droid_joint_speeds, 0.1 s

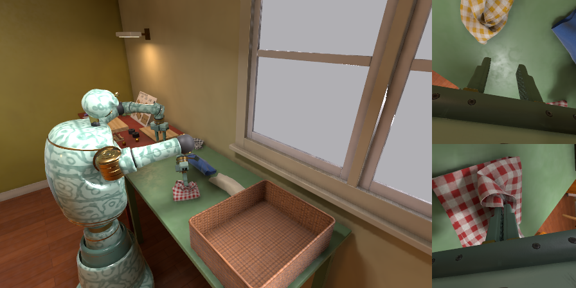R joints 108 15 -122 92 -120 119 54, 443 -180 56, -22 -56 -80, -29 -74 60, 2. L joints 109 46 -93 104 133 -113 -50, 495 222 175, 0 1 -100, 58 -81 -1, 42. Torso joints 280. Base. Camera -78 -1149 819, 55 72 -43, 80 -61 0

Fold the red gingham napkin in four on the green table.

[-0.23, -0.35, -0.10, -0.50, 0.00, 0.03, -0.06, 0.98, 0.00, 0.00, 0.00, 0.00, 0.00, 0.00, 0.01, 0.61, 0.000, 0.000, 0.000, 0.00]
